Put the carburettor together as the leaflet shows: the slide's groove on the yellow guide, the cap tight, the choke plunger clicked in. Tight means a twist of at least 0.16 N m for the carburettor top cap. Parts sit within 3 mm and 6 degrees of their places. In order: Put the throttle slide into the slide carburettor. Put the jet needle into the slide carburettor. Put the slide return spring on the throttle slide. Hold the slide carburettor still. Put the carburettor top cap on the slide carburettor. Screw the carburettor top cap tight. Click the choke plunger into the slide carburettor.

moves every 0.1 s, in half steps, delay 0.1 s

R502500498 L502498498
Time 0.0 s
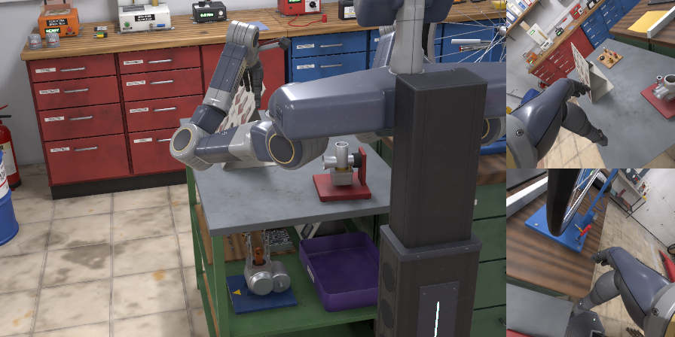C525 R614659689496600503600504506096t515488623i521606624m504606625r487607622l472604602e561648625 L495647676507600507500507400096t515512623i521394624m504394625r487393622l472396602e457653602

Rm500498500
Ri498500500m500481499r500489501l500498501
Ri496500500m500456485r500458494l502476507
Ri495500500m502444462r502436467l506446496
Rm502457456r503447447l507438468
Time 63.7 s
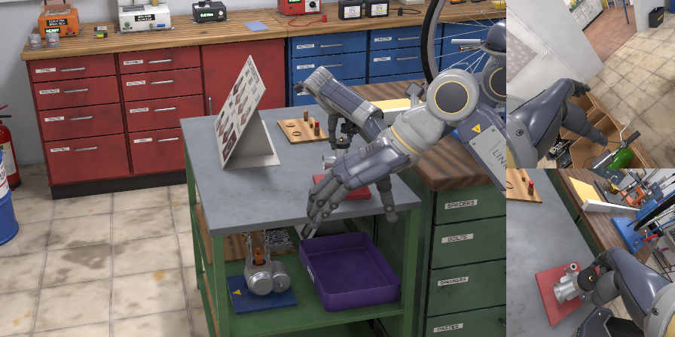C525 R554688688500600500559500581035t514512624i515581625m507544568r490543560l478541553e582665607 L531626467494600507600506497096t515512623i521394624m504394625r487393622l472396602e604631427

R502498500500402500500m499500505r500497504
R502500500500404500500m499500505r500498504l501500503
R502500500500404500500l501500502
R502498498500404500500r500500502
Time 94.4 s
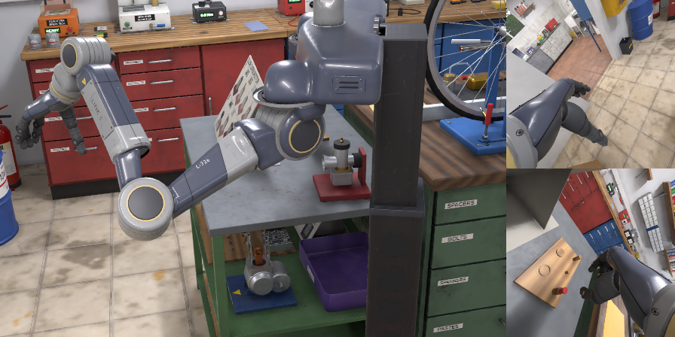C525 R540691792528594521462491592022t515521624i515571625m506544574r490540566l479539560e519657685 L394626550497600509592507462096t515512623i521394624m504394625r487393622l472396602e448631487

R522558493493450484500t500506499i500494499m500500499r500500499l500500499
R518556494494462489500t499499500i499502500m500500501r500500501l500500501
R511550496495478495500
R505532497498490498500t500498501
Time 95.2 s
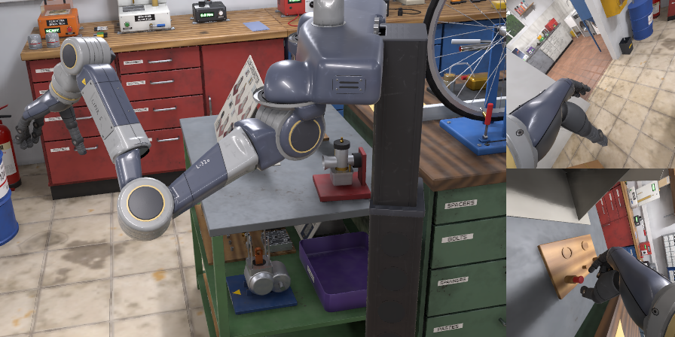C525 R544706792530592525436500577020t515522625i515571625m506544575r490540566l479539560e528656687 L394626549497600509592507462096t515512623i521394624m504394625r487393622l472396602e448631487

hold
Rt500506500i500497501
R502508498
R502518498t500506500i500496500
R504524499t500506500i500493500
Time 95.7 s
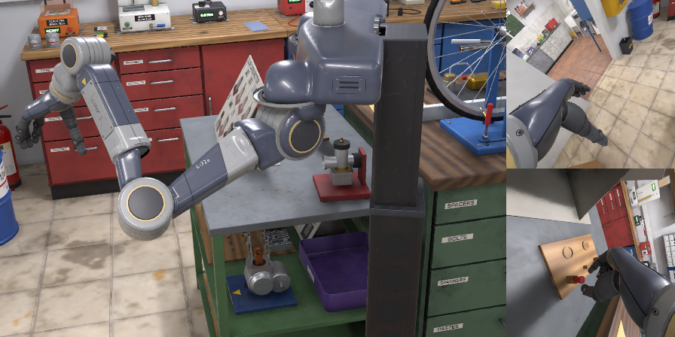C525 R544708792530592525436500577013t515528625i515568626m506544575r490540566l479539560e528656687 L394626550497600509592507462096t515512623i521394624m504394625r487393622l472396602e448631487

R502524498t500505500i500493500
R502520498t500505500
R500514498t500500499i501493500
Ri501493500
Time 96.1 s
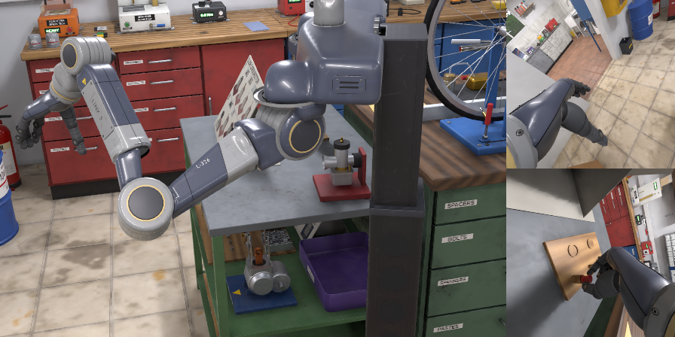C525 R545713792530592525436500577005t515532625i515561626m506544575r490540566l479539560e530655687 L394626550497600509592507462096t515512623i521394624m504394625r487393622l472396602e448631487

Ri501493500
Rt500503500i500497499l500500499
Rt501507499i501496498m500500497r500501498l500500498
Rr500500497l501500497
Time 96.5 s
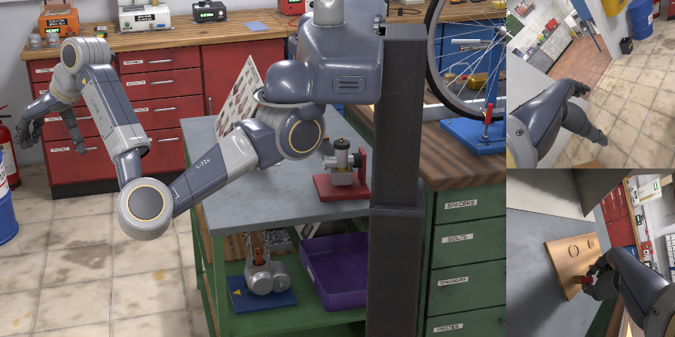C525 R544713792530592525436500577005t515531625i516558626m506544574r490540565l478539559e530655687 L394626550497600509592507462096t515512623i521394624m504394625r487393622l472396602e448631487

R503498497t501508498i501495498m500500497r500500497
R503494497t500506499m500500497r500500497l501500497
R500486498m500500497
R500466498m500500497r500501498l500501498
